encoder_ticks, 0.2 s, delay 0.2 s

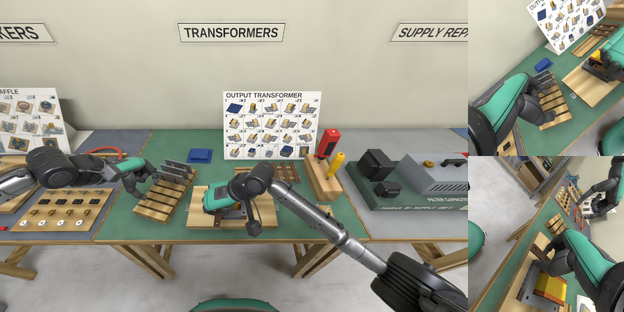R joints 26 23 -49 113 48 -73 -37, 361 46 90, 18 0 -98, 0 100 0, 4, tips 15 34 124, 15 63 125, 7 45 63, -10 43 56, -22 42 51. L joints -10 76 0 131 62 -52 31, 397 244 169, -4 -17 -98, -97 26 -1, 26, tips 15 -18 125, 15 -75 126, 6 -43 74, -10 -40 66, -22 -39 60. Torso joints 343. Base. Head 0 42. Camera 100 0 584, 72 0 -70, 0 -100 0
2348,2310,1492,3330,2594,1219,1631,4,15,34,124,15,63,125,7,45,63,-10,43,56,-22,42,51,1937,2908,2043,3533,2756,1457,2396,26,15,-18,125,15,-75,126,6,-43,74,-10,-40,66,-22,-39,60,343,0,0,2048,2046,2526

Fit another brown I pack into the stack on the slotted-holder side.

2326,2327,1504,3317,2634,1265,1577,0,17,52,117,18,45,119,7,45,63,-10,43,56,-21,42,52,1936,2908,2043,3533,2756,1457,2396,26,15,-18,125,15,-75,126,6,-43,74,-10,-40,66,-21,-39,60,343,0,0,2048,2046,2526
